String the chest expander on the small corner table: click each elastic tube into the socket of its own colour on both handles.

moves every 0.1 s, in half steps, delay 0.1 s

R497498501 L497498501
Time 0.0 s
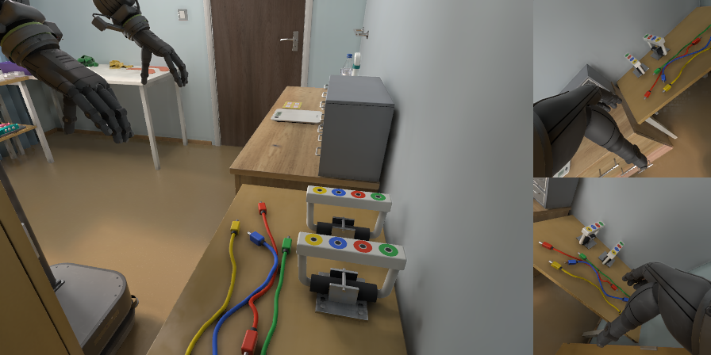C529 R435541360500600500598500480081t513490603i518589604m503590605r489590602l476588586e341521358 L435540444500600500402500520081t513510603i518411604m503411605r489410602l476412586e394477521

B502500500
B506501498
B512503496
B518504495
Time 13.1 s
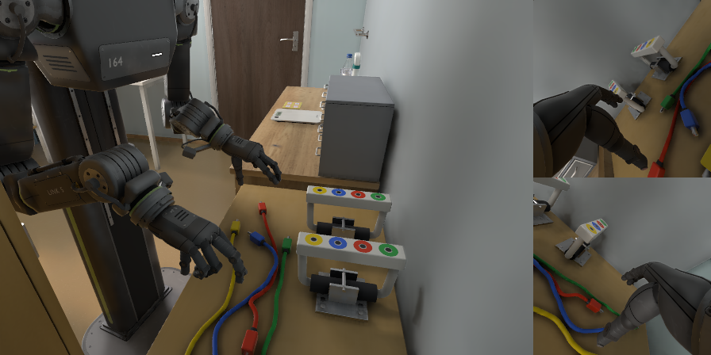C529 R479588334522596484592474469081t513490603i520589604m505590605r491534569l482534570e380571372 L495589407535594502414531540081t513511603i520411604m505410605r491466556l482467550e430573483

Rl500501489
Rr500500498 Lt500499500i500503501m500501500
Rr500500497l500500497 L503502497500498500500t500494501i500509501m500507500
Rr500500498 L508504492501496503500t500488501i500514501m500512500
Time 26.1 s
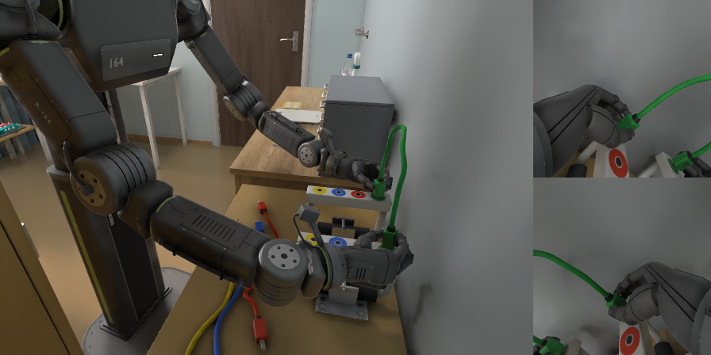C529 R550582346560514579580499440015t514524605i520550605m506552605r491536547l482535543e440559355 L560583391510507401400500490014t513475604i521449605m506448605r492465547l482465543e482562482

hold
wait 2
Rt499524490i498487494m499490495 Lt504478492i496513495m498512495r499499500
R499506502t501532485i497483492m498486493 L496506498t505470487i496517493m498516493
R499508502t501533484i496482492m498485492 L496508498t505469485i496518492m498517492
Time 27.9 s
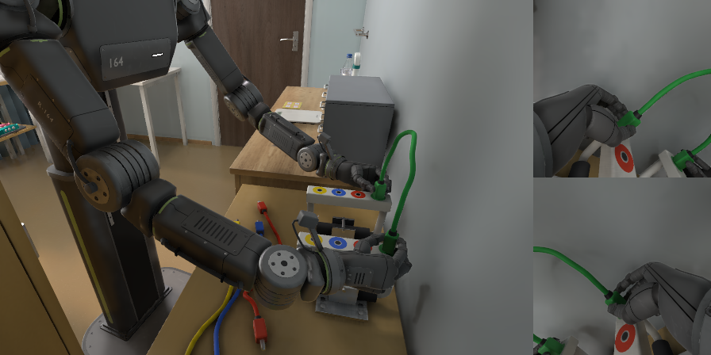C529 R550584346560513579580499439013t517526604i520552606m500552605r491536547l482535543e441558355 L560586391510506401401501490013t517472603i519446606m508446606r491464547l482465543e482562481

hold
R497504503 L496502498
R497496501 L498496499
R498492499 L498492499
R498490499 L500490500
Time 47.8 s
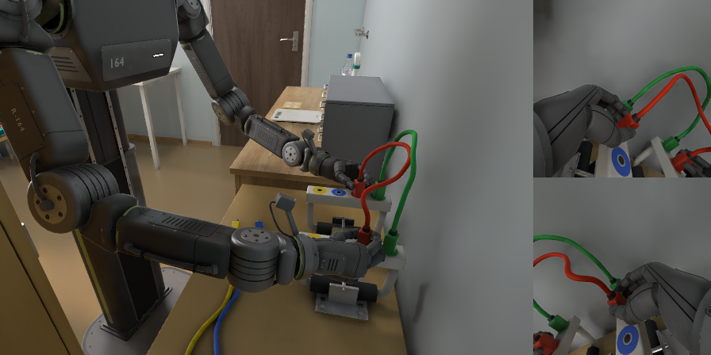C529 R540584349558524578580500440016t515525604i521553606m505553605r491536547l481535543e425564350 L550584393510507401401500490015t515476604i521448605m506447605r492464547l482465543e471567486

R499502502t500499500i500502500m500502500 Lt500501499i501498499m500498499
R497502501t500499500i500503500m500502500 L497504501t500502499i501498499m500498499
R494502498t500495500i500506500m500506500r500499501l500500501 L498502504t500505500i500495500m500495500r500501501l500500501
R490500492500506500500t499495500i499505500m500504500 L497500512t499504500i499495500m499495500r500502503l500501503
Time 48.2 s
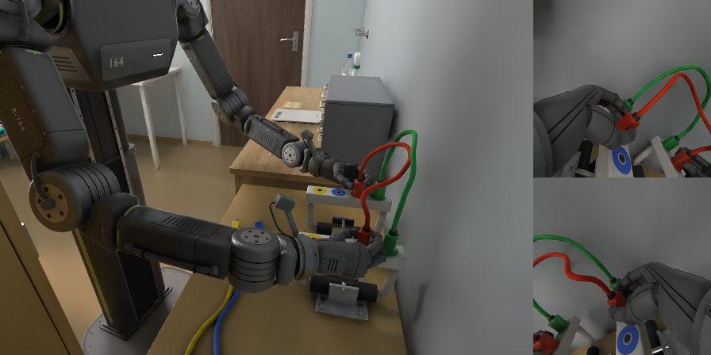C529 R540584349558524578580500440021t515523604i521556606m505556605r491536547l481535543e426564351 L550585393510507401401500490021t515478603i523445605m507444605r492464547l482465543e471567486

R485496485500510500500t499497500r500498505l501498504 L495496522t498502501i498496501m499497501r500502505l500501502
R477492477500518500500i499500500r500499504l501499503 L495492533i498499500l501501504
R472488473500522500500t499500500l501499505 L492488540t498504500i498497500m499497500l500500503
R476490479r500500502 L486486540507500499500t499506500i499494500m500494500r500500502
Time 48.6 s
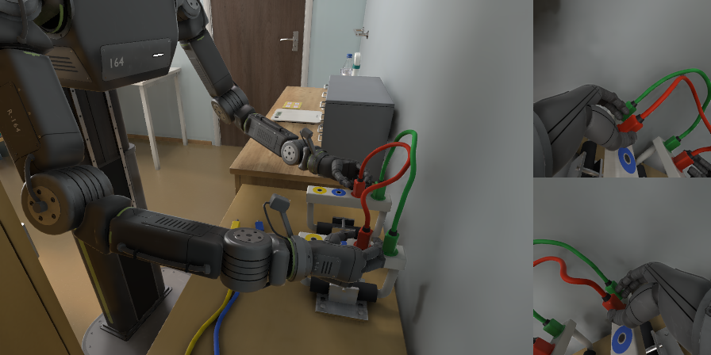C529 R538584346563524574576500435028t514519604i520559606m505559605r491534551l482533546e423565350 L549584397510507401401500490028t514481604i521440605m506440606r492466552l482466547e471567488

R487492488501510498500 L473486534516502498500t499506500l500500501
Rr500500502 L460486529529502497500m500497500r500500502l500500501
R498498499l500500501 L446488527540502497500r500500502l501501502
Rr500500502 L435490527547502496500e425516514
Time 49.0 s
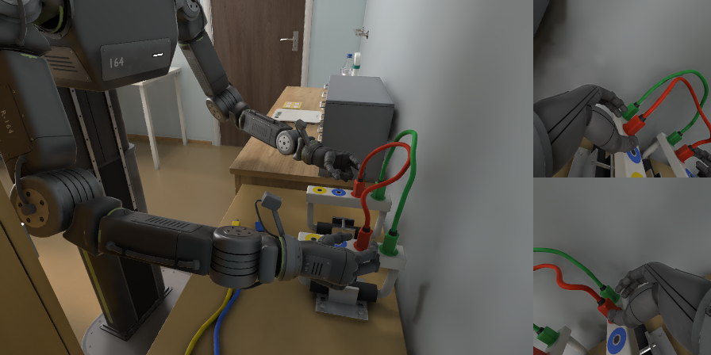C529 R536583344567524570572500431028t513519604i520559606m505559605r491534553l482533549e419566350 L545583402509517402400501491040t513487604i520435605m506434605r492466554l482466549e466567494

L427492526550504495500r500500501e427512513
L424498523550504495500e433510509
L421502519550502495500e436508504
L420506515550502495500e440508499
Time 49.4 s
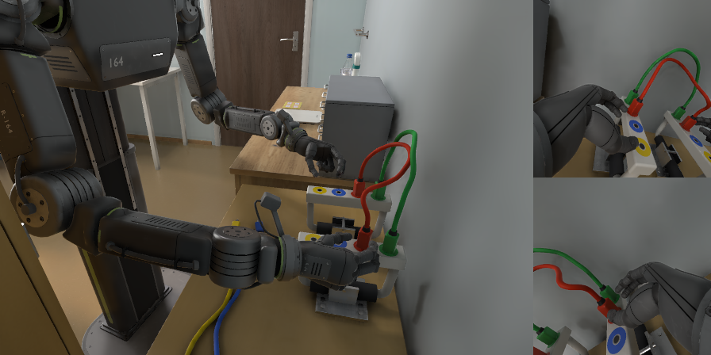C529 R536583344568523570572500431028t513519604i520559606m505559605r491534555l482533550e419566350 L533583406508544410400506494040t512487604i520434605m505434605r492466555l482467550e453570495

L421508513550502495500
L421512509549504496500
L420516504549504496500
L422520500549504496500
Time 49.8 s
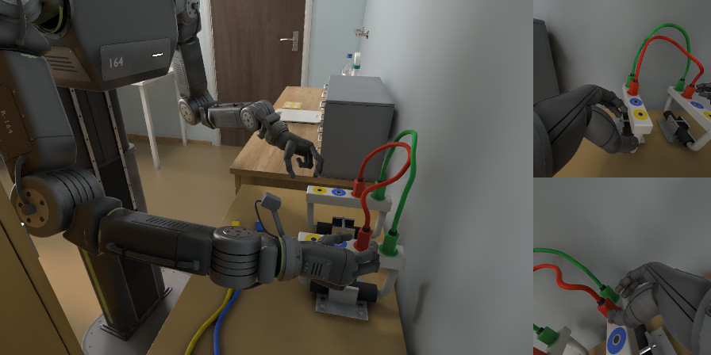C529 R536583344568523570572500431028t513519604i520559606m505559605r491534555l482533550e419566350 L520585408508567426400509497040t512487604i520434605m505434605r492466555l482467550e443571495

L423524498549502496500
L424530495551504497500e480502485
L426534491551504497500e495502487
L429538488552504495500e506504485
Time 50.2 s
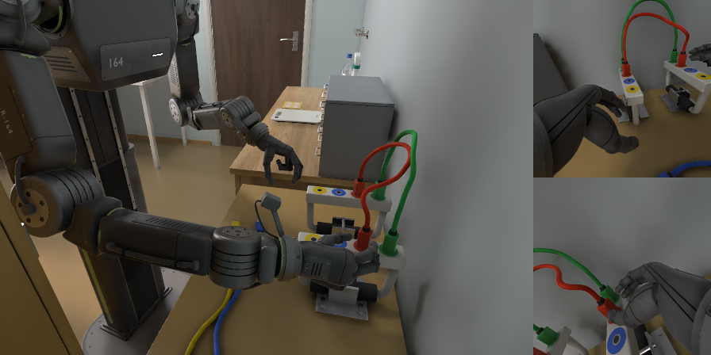C529 R536583344568523570572500431028t513519604i520559606m505559605r491534555l482533550e419566350 L508590408508584447401511502040t512487604i520434605m505434605r492466555l482467550e436572491

L434544488550502495500e498506473
L440550488550502495500
L448554489549504496500
L460552488549504496500
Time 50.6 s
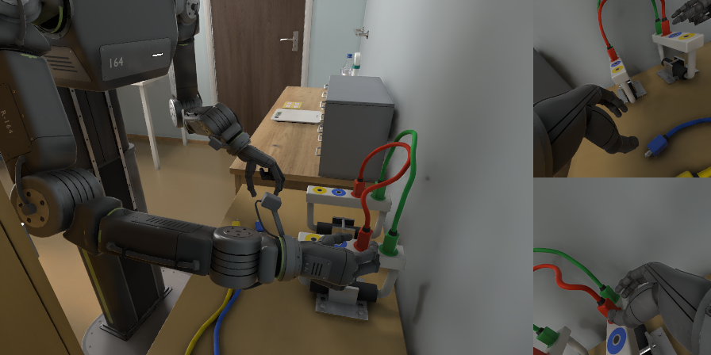C529 R536583344568524570572500431028t513519604i520559606m505559605r491534555l482533550e419566350 L498598407510596473401512507040t512487604i520434605m505434605r492466555l482467550e436573488

L471548490549504496500e488506441
L483540493543502496500e478502439
L492530494536502497500e472500443
L494518498e477498460
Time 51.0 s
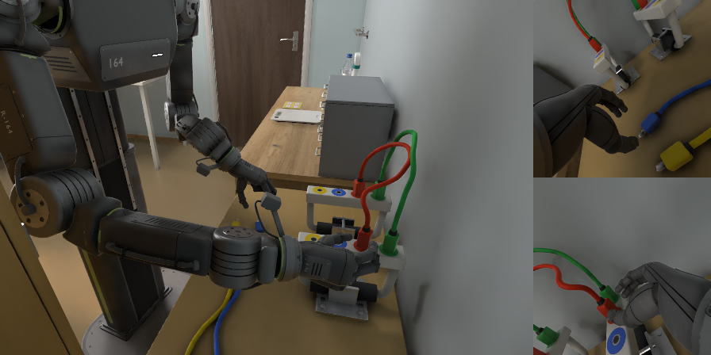C529 R536583344568524570572500431028t513519604i520559606m505559605r491534555l482533550e419566350 L494606406511599498401512511040t512487604i520434605m505434605r492466555l482467550e434573479

hold
L497504501
hold
hold
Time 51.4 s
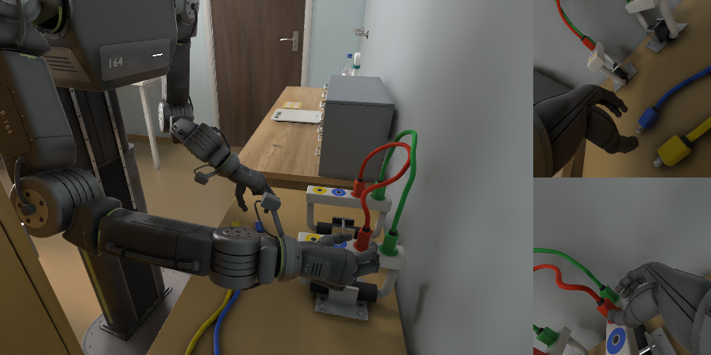C529 R536583344568523570572500431028t513519604i520559606m505559605r491534555l482533550e419566350 L493608406512599505401511513040t512487604i520434605m505434605r492466555l482467550e431573475

L499498502500500500500
L501500498502498501500t500497500i500501500m500502500
L504504491503496503500t501491499i499504500m500505499r500500499l500500499
L507512479506494507500t500496500i500502500m500502500r499500500l500500499e517502464
L511522468507492509500t500501500m500499500r500500501l500500501e527500450
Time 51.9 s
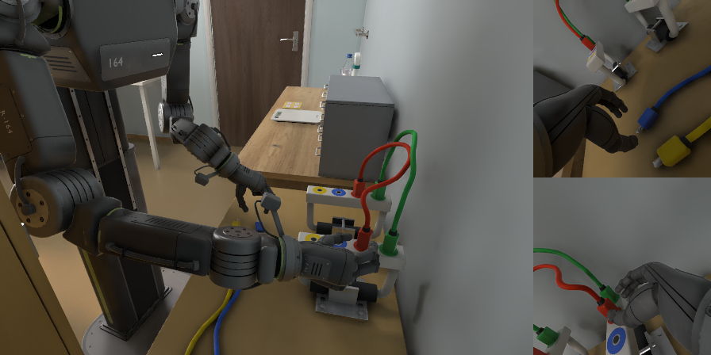C529 R536583344568523570572500431028t513519604i520559606m505559605r491534555l482533550e419566350 L493609405511599506401510512035t513484604i520436605m505437605r492466555l482467550e431573473

L512532466509490510500i500499500r500500501l500500501
L510540470509490510500i500499500
R495496502494500500500t500498500i500503500m500503500 L507540479507490509500
R488492504486498497500 L503534488505492509500
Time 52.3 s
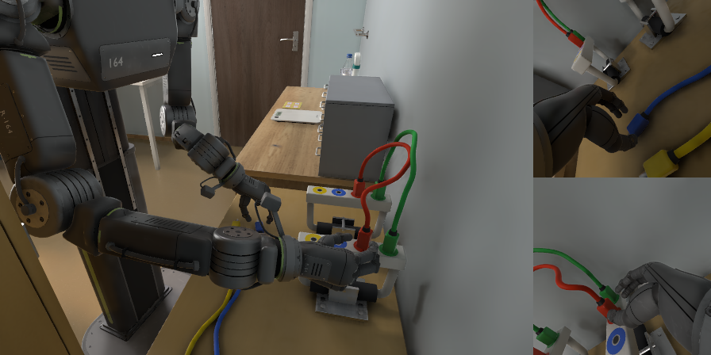C529 R536583343568524570572500431028t513519604i520559606m505559605r491534555l482533550e419566350 L495613400505599511400504507036t513485604i520436605m505436605r492467556l482467550e435573465

R476488505476496495500 L500522496504494506500t500495500i500505500m500505500
R466486510467496491500m500501500 L501512498
R454486518459496490500 Li500505500m500505500
R444488527454496490500 Lt500497500i500505500m500505500
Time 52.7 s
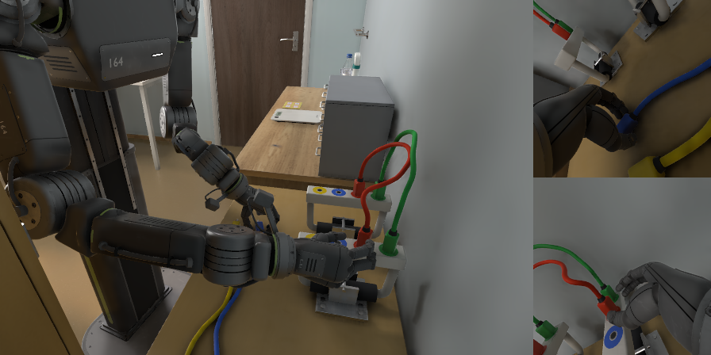C529 R533582344567529568573491432032t513517604i520562606m505562605r491534555l482533550e415567349 L496618399501599514400500503029t513482604i520440605m505439605r492467556l482467550e436573461

R435490536454496492500 L500500500t500497500i500505500m500505500
R432494545454498492500 Lt500497500i500505500m500505500
R433500552453498494500 L498494504t500497500i500505500m500505500
R435504558452500495500 L500486506499504497500t500496500i500505500m500505500
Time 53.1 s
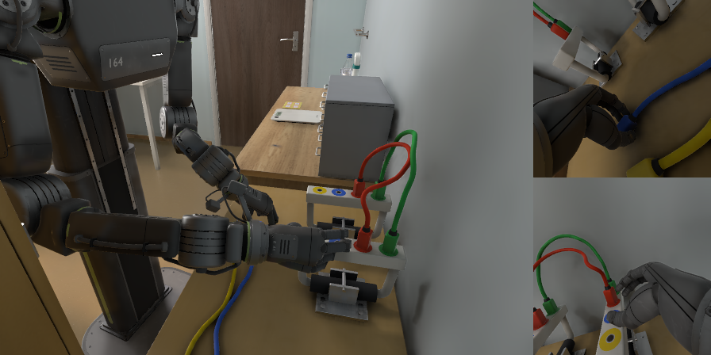C529 R524581348568542560573470438033t513517604i520562606m505562605r491534555l482533550e404568350 L496618398500599514400500503020t513478604i520445605m505445605r492467556l482467550e436572461

R437508554451502497500 L505472513495510496500t500501500i500500499m500505500
R433514546452504502500 L511454520493516495500t500499500i500502500m500501500
R430518534453504504500 L532448528492520492500t501490498i499505499m500503498r500500499l500500499
R428524518453506509500 L558454537492520492500t502481495i499509498m499506497r500500497l500500498
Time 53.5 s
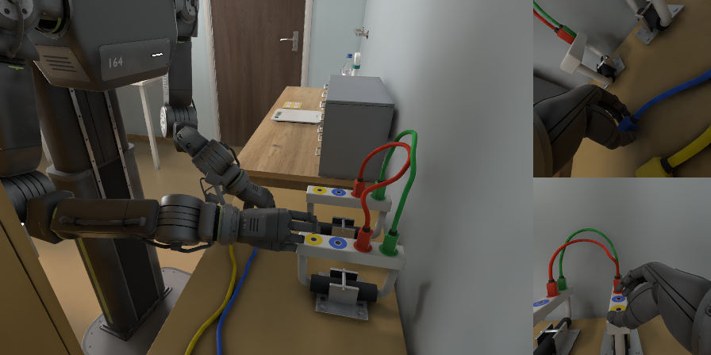C529 R513583356569556546572453448033t513517604i520562606m505562605r491534555l482533550e393571358 L497615400503599512400502508018t513479605i520447605m505449606r492467556l482467550e436573463

R431528500455506514500 L579468554492522492500t502478493i498511496m499509496l501500498
R435532484457508521500 L587484577492522492500m499509496r500500497l501500498
R440532473460508524500 L586494600490522492500t502479492i498513495m500510495l501500498
R444532462462508530500e468494519 L582500616490520492500r500500498
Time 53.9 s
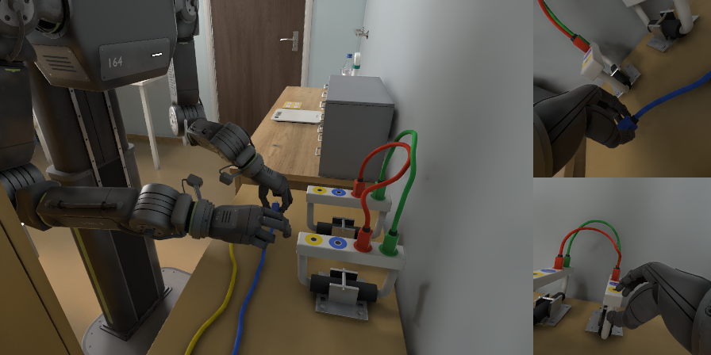C529 R502588356567569527573446459033t513517604i520562606m505562605r491534555l482533550e383571367 L507609407508599507402506519015t512476604i520449606m505449605r492467553l482467548e442574473

R449532455463506532500 L573502617490520492500t502479493i498512496r500500498l500500498
R453532451466504536500 L562504606491522490500
R457534448469504539500 L551502586493520491500m499510496r500500498l500500498
R457534448472504541500 L537502567494516493500
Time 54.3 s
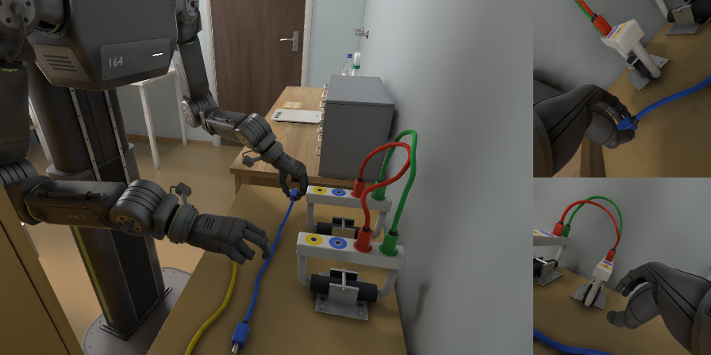C529 R493593348554584509581451467033t513517604i520562606m505562605r491534555l482533550e379570369 L520609425513599501405512530014t512476604i520449606m506450605r492467550l482467546e447571492

R459538448474502541500 L524500547495512496500
R462540450474500541500 L513500527r500499499l500499499
R466542456476498542500
R476540464477496545500
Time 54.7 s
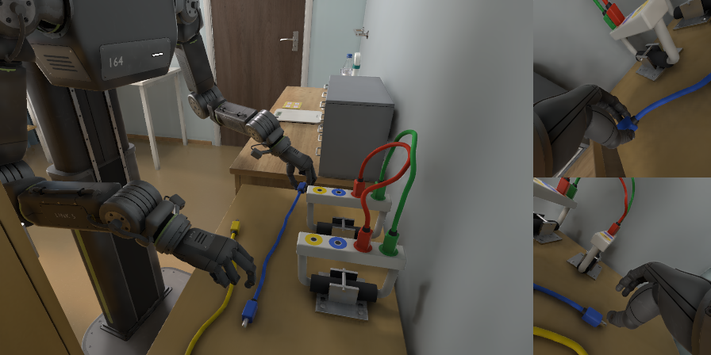C529 R486600340534594494590466473033t513517604i520562606m505562605r491534555l482533550e379570367 L525610434516599497409516537014t512476604i520449606m506450605r492467549l482467544e450568503

R482536475481496542500
R490530487483496536500 Lr500499499l500499499
R494522493487496525500
hold
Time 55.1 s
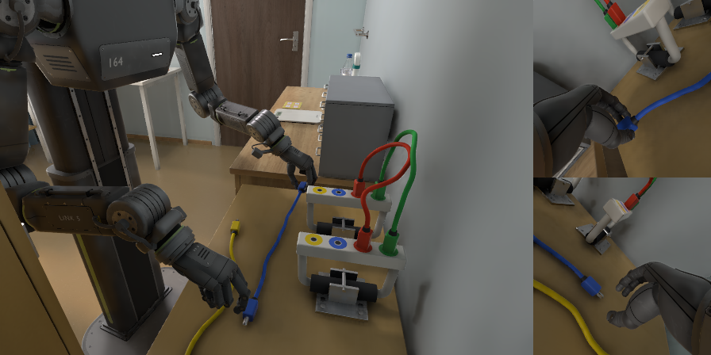C529 R483607334512598484596484478033t513517604i520562606m505562605r491534555l482533550e382571364 L525610434516599497409516538014t512476604i520449606m506450605r492466548l482466544e450568503

L497498501
Lt503478493r499499499
hold
hold
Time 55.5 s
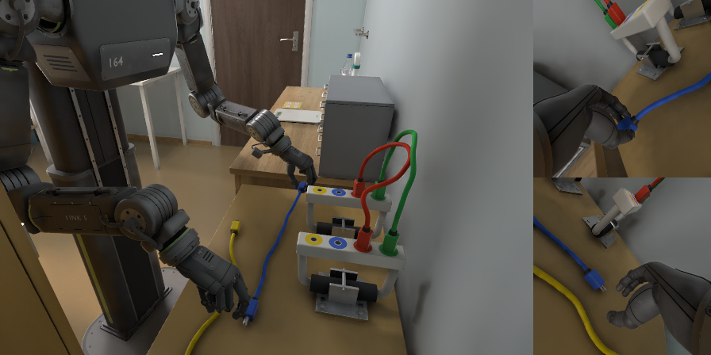C529 R482608334507598480597489480033t513517604i520562606m505562605r491534555l482533550e384571363 L525610434516599497409516538014t512476605i520449606m506450605r491464547l482465543e450568504

R510502508501504503500
R521504517502506505500
R535512530501508507500e544510507
R547520539503508510500e554510505 Le505498504
R549532539503510510500e557506498
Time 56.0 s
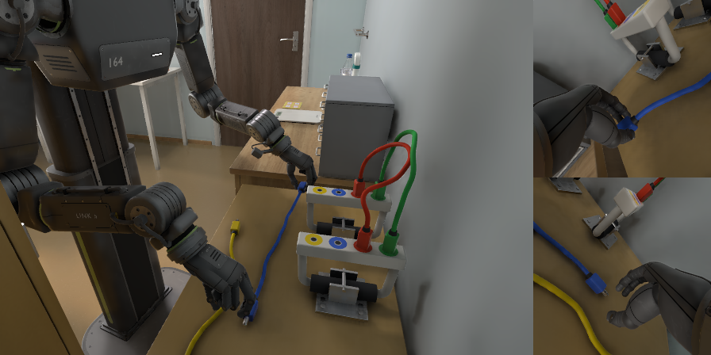C529 R485609336504598481597492477033t513517604i520562606m505562605r491534555l482533550e388572364 L525610434516599497409516538014t512476605i520449606m506450605r491464547l482465543e450568503

R544542535503510510500e554504496
R531542526503508510500e541502491
R517534516503506508500t500503500i500496500m500497500e528500490
R507522509t500505500i500494500m500495500e516498492
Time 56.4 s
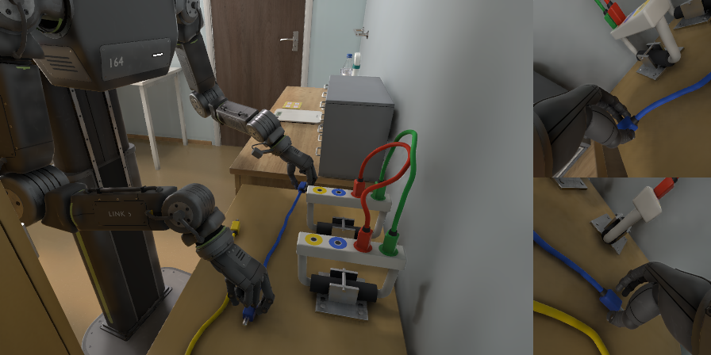C529 R492615342497598482596498472033t513517604i520562606m505562605r491534555l482533550e396573364 L525610434516599497409516538014t512476605i520449606m506450605r491464547l482465543e450567504

R502510505i500494500m500495500e508498497
Rt500504500i500494500m500495500e503500499
R498500504t500504500i500494500m500495500
R500498504t499504500i500494500m500495500
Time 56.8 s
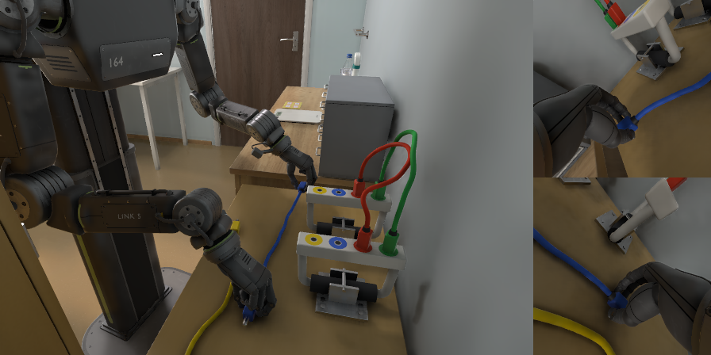C529 R493618343495598483595500470021t513522604i520555606m505556605r491534555l482533550e398572363 L525610434516599497409516538014t512476605i520449606m506450605r491464547l482465543e450567504

Rt499499500i500497500m500495500 L498498499498500499500
R501494503506502496500t500501499i499497499m500499499 L499496497493502497500
R502486501514504493500t501510497i499494498m500497498 L498490495483506493500
R503476499525506487500t502519494i498492497m500494497r500500498l501500498 L499484491471510490500
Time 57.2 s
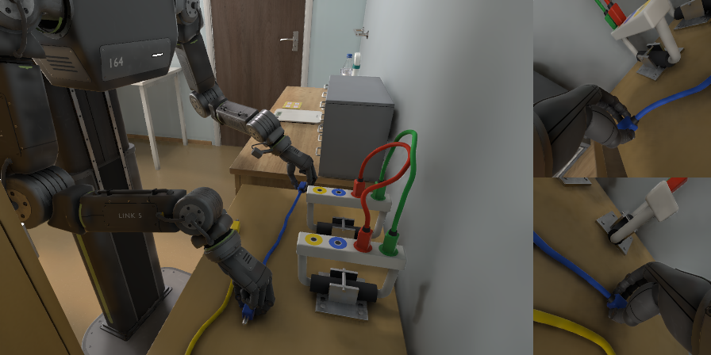C529 R493618343495599484595500470018t512521605i520551606m505552606r491534555l482533550e399573363 L525610434516599496409517538014t512476605i520449606m506450605r491464547l482465543e450567504

R505466498534506481500t503523492i498490496m500491496 L499476487463514489500
R512452498537506478500t503521493i498489496r500500498 L500470478457516489500
R516442498540508477500m499491496r500500498l501500498 L501464472454516490500
R518434499541508478500r500500498 L503458467453516494500
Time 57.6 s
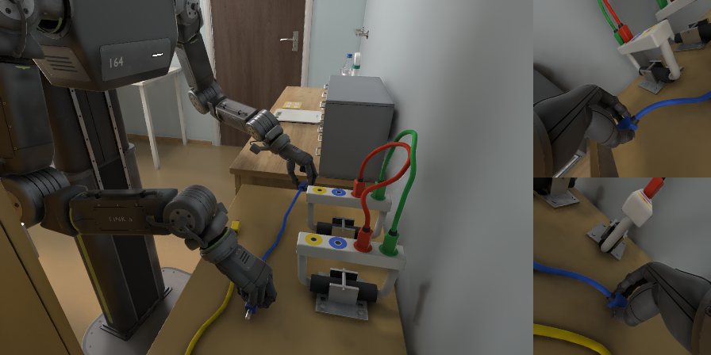C529 R495613344503600500594497467015t512524604i520551606m506552605r491534553l482533548e397572362 L526606431521595477413529540014t512476605i520449606m506450605r491464547l482465543e449565509

R520432499541508478500r500500498l500500498 L504456465452518495500
R522430500541508478500 L506454464451518499500
R523430501540508477500r500500498l500500498 L507454462451516504500
R525432502541508478500 L509454463451514508500t504478492
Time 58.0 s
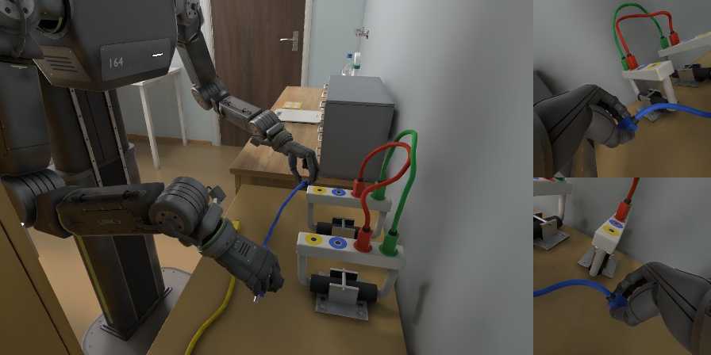C529 R499603344515596523592494461015t512524604i520551606m505552605r492534551l482533546e398572359 L527599425521585451418542538014t512476605i520449606m506450605r491464547l482465543e452563513

R527432502541508478500 L510454461453512513500
R529434503541508478500r500501498l500501498 L512456461454510518500
R530436506541508478500 L512456460454506522500
R534438507540508477500e519496491 L513458458457502526500
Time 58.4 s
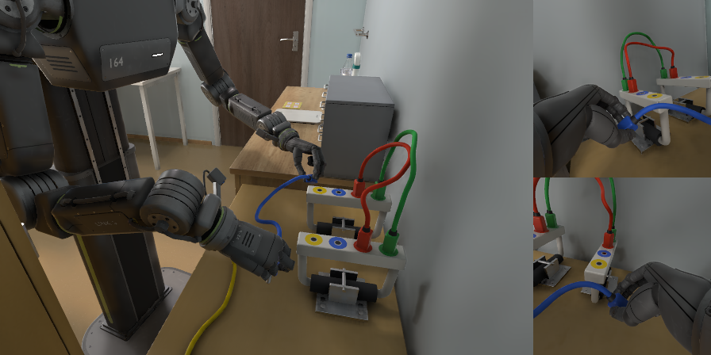C529 R504592345528586543589493456015t512524604i520551606m505552605r492534549l482533544e400571358 L528592417512570429418547532014t513476605i520449606m506450605r491464547l482465543e460560514

R536440506540508477500e518494483 L514458456460498529500
R542446509541508478500e524496488 L515460454461494532500
R548452509542508476500r500501499l500501500e533498498 L515460454462492534500
R554462511542508476500e537498500 L517464453464488535500
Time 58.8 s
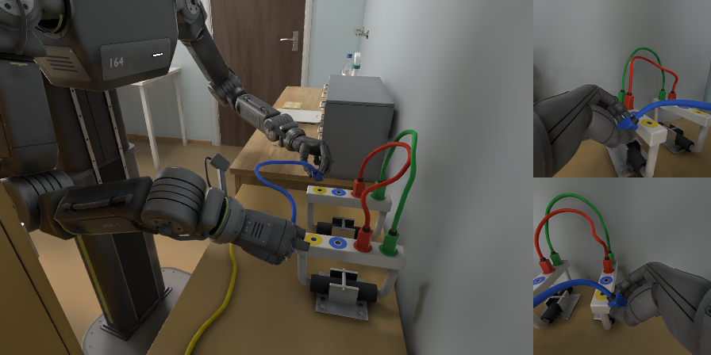C529 R510581347539570559587493450015t512524604i520551606m505552605r492535548l482534543e404571357 L531584410503552415411540522014t513476605i520449606m506450605r491464547l482465543e465560511

R560472512540508477500e536494496 L520466452466486536500
R563486511541508478500e536492491 L523472453468484535500
R562496508541508478500e535492488 L525478456468482535500
R554506505541510478500e530492491 L524486462469480533500
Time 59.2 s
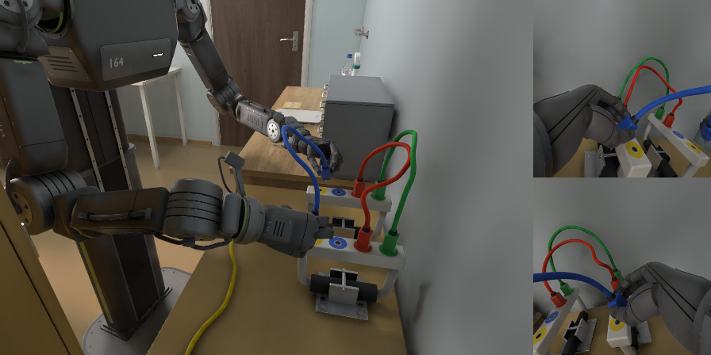C529 R520576350549549572584495446015t512524604i520551606m505552605r492536547l482535543e410570356 L534579402501535406403525508014t513476605i520449606m506450605r491464547l482465543e464565502

R544510503540510477500e525494493 L524494469471478534500
R532510502534508481500e518494492 L517500479475480529500
R519510501528508485500e512496492 L512504487479482524500
R510506502e507496494 L505504493
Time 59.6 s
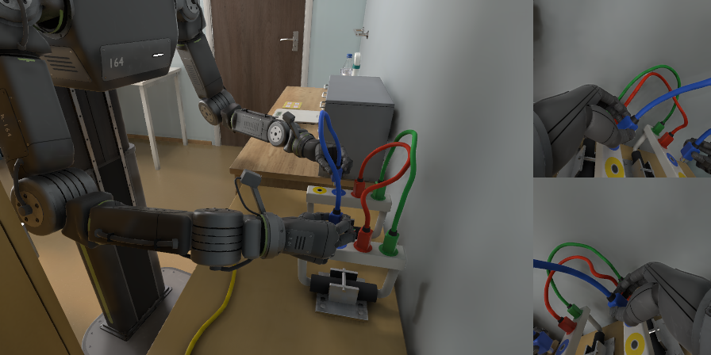C529 R529576351557526578581498441015t512524604i520551606m505552605r492536547l482535543e414569355 L539577396506519402400507495014t513476605i520449606m506450605r491464547l482465543e459570490

R504504502509502495500e503498497
hold
hold
hold
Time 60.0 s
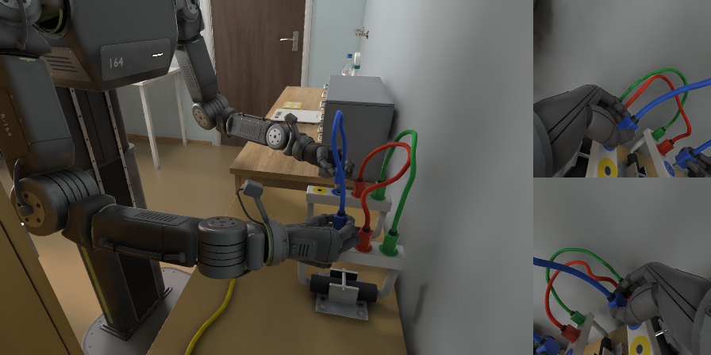C529 R530577351559518578580500440015t512524604i520551606m505552605r492536547l482535543e415569354 L539577395510514402401500490014t513476605i520449606m506450605r491464547l482465543e456572486

hold
hold
R497500501 L502500501496500500500t502479492
R497502503503502499500 L504504500491500501500
R497506503 L505508498489500500500
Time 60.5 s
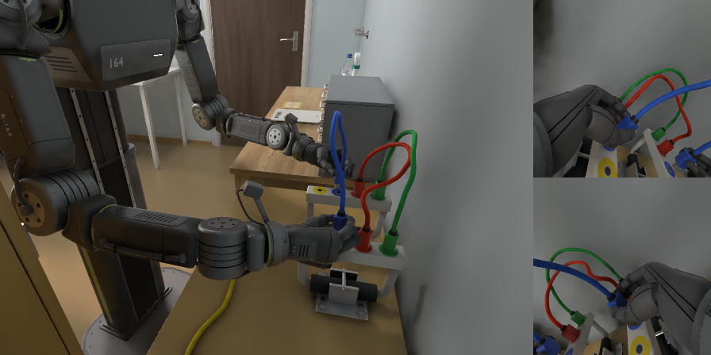C529 R530577351559518579580500440015t512524604i520551606m505552605r492536547l482535543e415569354 L540577395510514401401500490014t513476604i520449606m506450605r491464547l482465543e456572486

R497506503 L503510499487500499500
R497508501 L500512500
R497508501e502496494 L499510502
R497510501e501496487 L499510502
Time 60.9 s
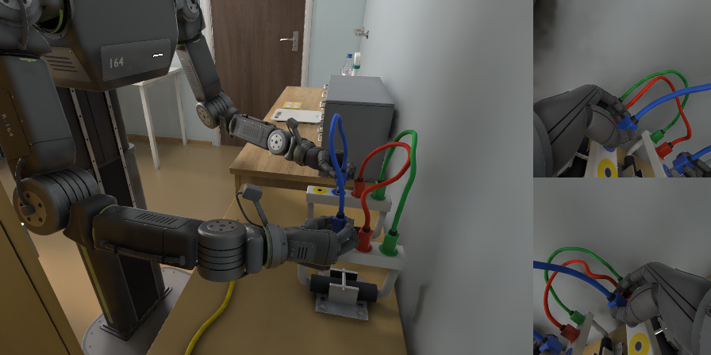C529 R530578351560517578579500439015t512524604i520551606m505552605r492536547l482535543e414569355 L541579395510508401401500490014t513476604i520449606m506450605r491464547l482465543e459571487

R497508501e500494485 L497508501
R500506500e502496490
Re505498493 L495502502
L494502504
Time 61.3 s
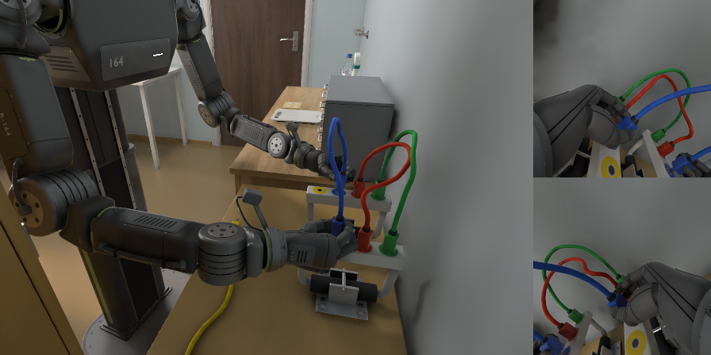C529 R530580351560516578579500439015t512524604i520551606m505552605r492536547l482535543e414568353 L541580395510507401401500490014t513476604i520449606m506449605r491464547l482465543e460570488

R498502499 L494502504
R498506499 L494506504
R497510501 L495512502
R497514501 L496516500
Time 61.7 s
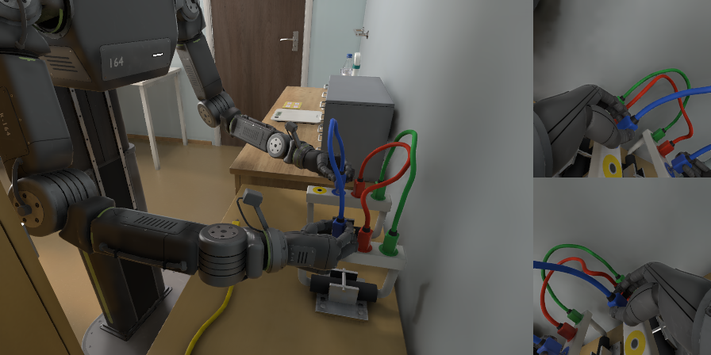C529 R530580351560517578579500439015t513524604i520551606m505552605r492536547l482535543e414568353 L540580396510507401401500490014t512476604i520449606m506449606r491464547l482465543e460570488

R497516501 L496516500
L496512500
hold
hold
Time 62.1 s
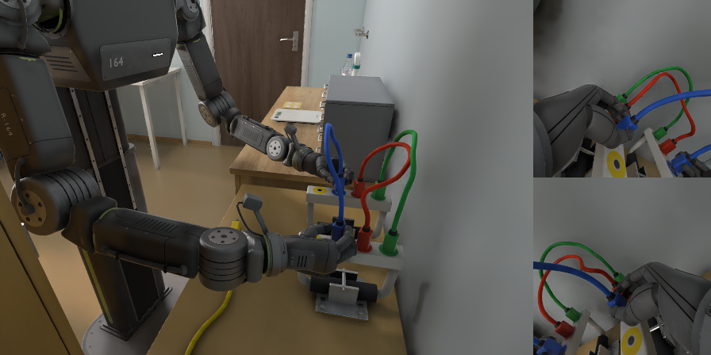C529 R530582351560516578579500439015t514524604i520551606m505552605r492536547l482535543e415569354 L540582396510506401401500490014t512475604i520449606m506448606r491464547l482465543e460570489

Lt503480493m498512494
hold
hold
hold
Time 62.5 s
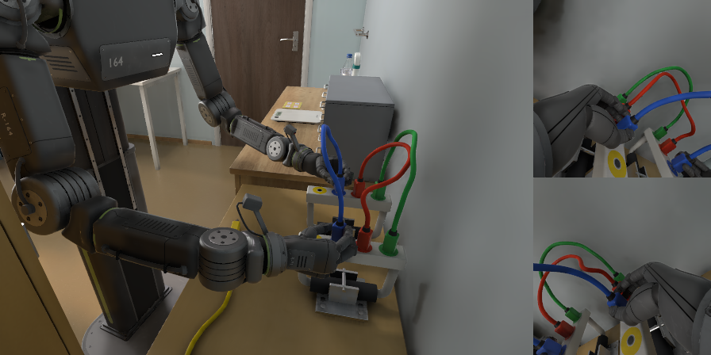C529 R530582351560516578579500439015t514524604i520551606m505552605r492536547l482535543e415569354 L540582396511506401401500489014t512475604i520449606m505448606r491464547l482465543e461570489

R497504503t502529488i497484493m499487494 L496506498t505471488i497516493m500516492
R497506503t503532485i497482492m499486493 L496508498t506468485i497518492m500518490
R497508503t503533485i496481492m499484493 L494510498m499519490
R497512503t503533484r500501500 L494512498i497519492
R497514503i497480491 L494516498m502518491
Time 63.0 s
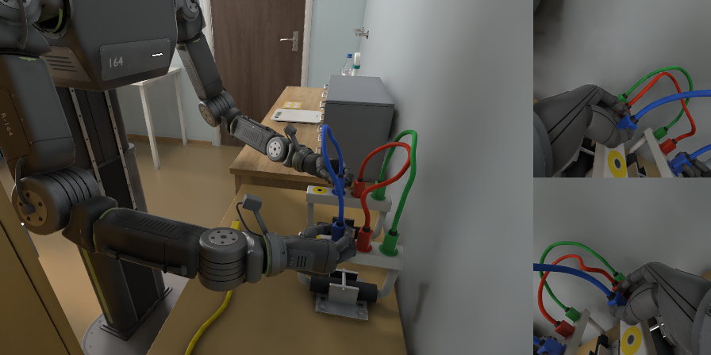C529 R530582351560516578579499439014t513526604i515552606m504552605r492536547l482535543e415569354 L540583396511506401401500489014t512475604i520449606m503448606r491464547l482465543e461570488

R496518505t503531485i503477490 L494518500
R493520506 L492518499
R495518507t499532485i494481492m501484492e499500497 L492518499
R493520506i496480491e497498492 L490520498t504469485i498521491
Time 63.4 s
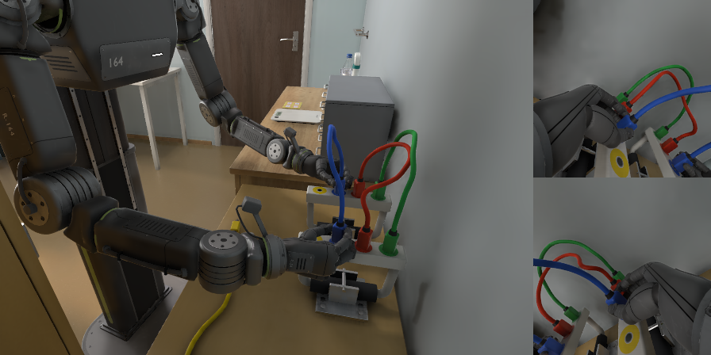C529 R530584351560516578579499439014t516526604i520552606m503552605r492536547l482535543e415569355 L540584396511506401401501489013t512474604i518448606m501448606r491464547l482465543e461570488

Rt499530485i498478490m500483491e496498490 L490520498
L490518498t503468484i496520491m503518490
R493514506501498503500t502531484i499479491
hold
